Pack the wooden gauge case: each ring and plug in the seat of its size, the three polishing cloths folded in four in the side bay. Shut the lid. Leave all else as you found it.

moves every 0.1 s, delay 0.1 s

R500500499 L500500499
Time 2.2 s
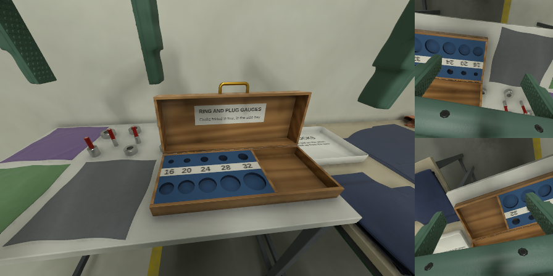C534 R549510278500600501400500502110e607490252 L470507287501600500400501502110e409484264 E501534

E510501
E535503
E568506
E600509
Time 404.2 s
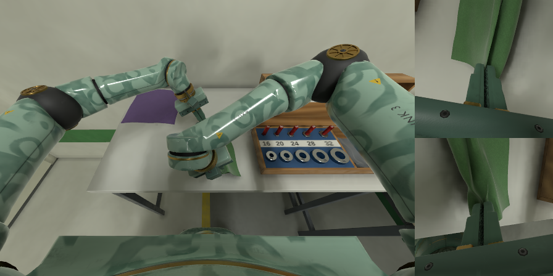C554 R507605296536590524588458524003e551534308 L493605345545589490412541475003e415551303 E500554

R488505496500500498500 L488505497
R488505496500499498500 L488505497500500498500
R488506496501499498500 L488505496501500497500
R488506495501500497500 L488506496501500497500
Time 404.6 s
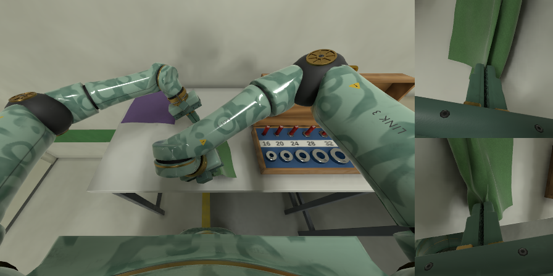C554 R502608295539589525586455524003e544536306 L488607343548587491414545476003e409553300 E500554

R488505496501500497500 L488506497501500497500
R489506496500500497500 L489506497501500497500e488509491
R489506496500500498500 L489505496501500497500e488509491
R489506495501500498500 L489505496
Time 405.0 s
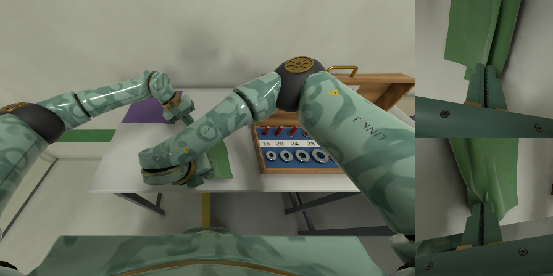C554 R497611294543587526584451524003e536538305 L484610342552585492416549477003e403557297 E500554

R489506495501500498500 L489506497501500498500
R489505497501500498500 L489506497501500497500
R491504497500500498500 L491505497500500497500
R492504497500500498500 L493503498500500498500
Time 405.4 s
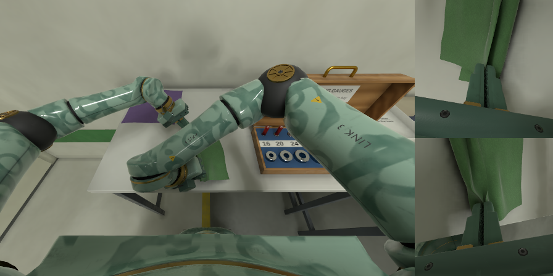C554 R493613292546585527582448523003e530539302 L479613341555583492418552477003e399559294 E500554

R494503497 L495503498
R496502498500500499500 L496502499501500499500
hold
hold
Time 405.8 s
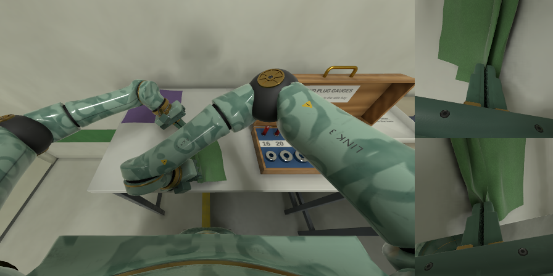C554 R491614292547584527581447523003e527540301 L477614341556582493419553478003e397560292 E500554

L500499500
hold
R500500499500500500510 L500499499500500500510
R500500499500500500506 L500499499500500500506
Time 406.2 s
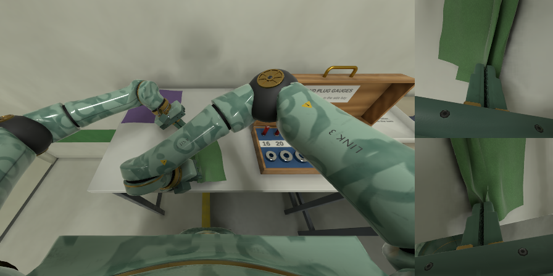C554 R491614292547584527582447523014e527540301 L477614340556582493418553477012e397560292 E500554

hold
L500500500
R500499500500500500495
R500499500500500500504
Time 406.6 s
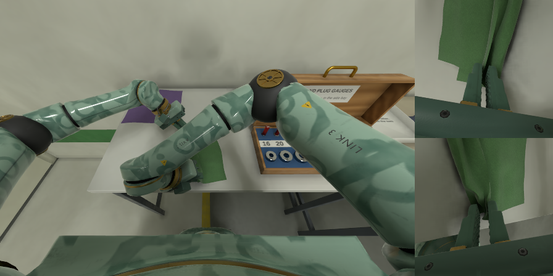C554 R491614292547584527582447523006e527540301 L477614341556582493418553477008e397560292 E500554

hold
hold
R500500500500500500509 L500499499500500500508
hold
hold
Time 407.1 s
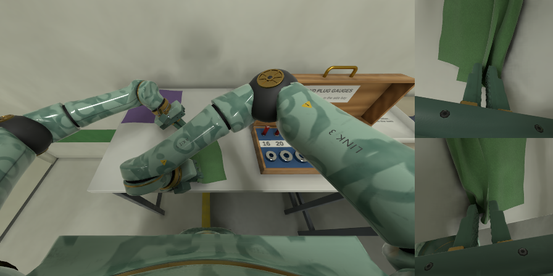C554 R491614292547584527582447523016e527540301 L477614340556582493418553477016e397560292 E500554

hold
R500499499500500500508 L501500500500500500508
Re501503500
hold
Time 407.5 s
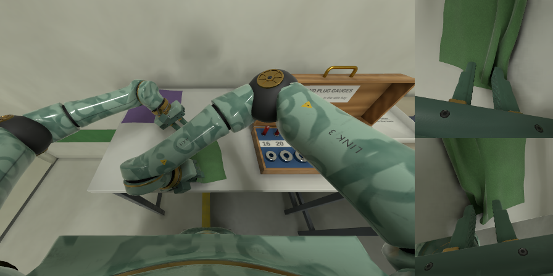C554 R491614292547584527581447523024e527541301 L477614341556582492419553477024e398560292 E500554

hold
hold
hold
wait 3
R498495500500500502500 L498494499500500502500
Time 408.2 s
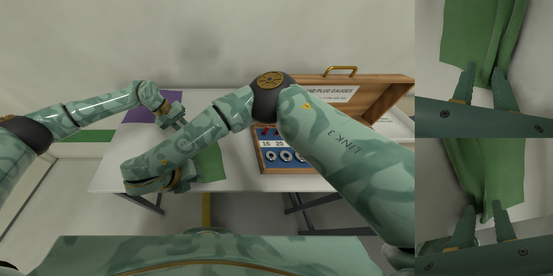C554 R491614292547584527581447523024e527541301 L477614341556582492419553477024e398560293 E500554

R497489500500500504500 L497489498499499504500
R499484499499500507500 L498484498498499507500
R501483499498500509500 L500483499498500510500
R506485501497500511500 L506484501497501511500
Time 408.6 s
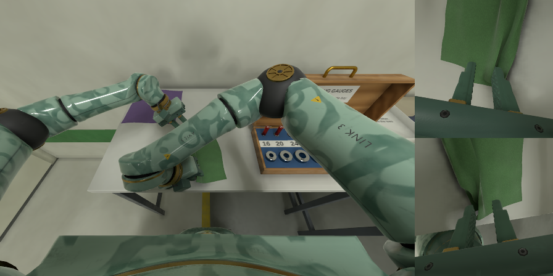C554 R490609292539589526586455524024e533538304 L477608340548587491414545476024e399554295 E500554

R511489503497500511500 L511489503497500512500
R516493504496500512500 L516492504497500512500
R518495504496500512500 L517494505497500512500
R519495504496500512500 L518495505497500512500
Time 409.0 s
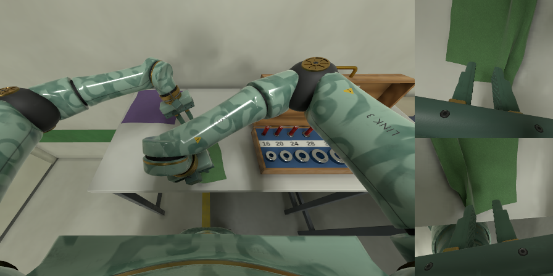C554 R496605293522595521593473526024e550539307 L483605342532594486408528474024e410547302 E500554

R519496504497500511500 L519496505497500512500
R518496505497500511500 L519496505497500512500
R517497505497500511500 L517496505497500511500
R515497504497500509500 L515496504498500510500
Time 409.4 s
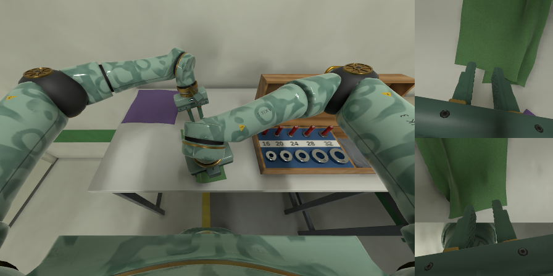C554 R504603296506598517596490527024e569542307 L490603344516597481404511473024e427542307 E500554

R513497503498500507500 L512497503498500508500
R509498502498500506500 L509497502499500506500
R506499501499500504500 L507498501500500504500
R503499500499501502500 L504499501500500502500
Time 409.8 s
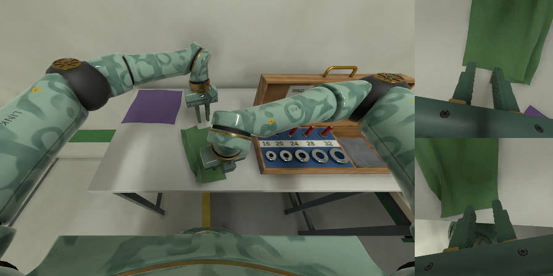C554 R508603297497599514596499528024e580545304 L495602345507598479404501473024e438539308 E500554

L500499500500500501500
R500500500500500500500
hold
L501500500
